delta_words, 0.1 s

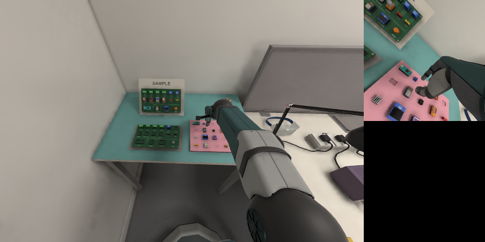R 138 537 455, -1 100 0, 4 0 100, 12, tips 15 28 124, 15 66 126, 6 44 74. Base. Head 83 49. Camera 605, 0 76 65, 100 0 0

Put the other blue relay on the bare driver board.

R left 1 tipaway 0 open 1t500499500i500500500m500500499 B537500500 E501500
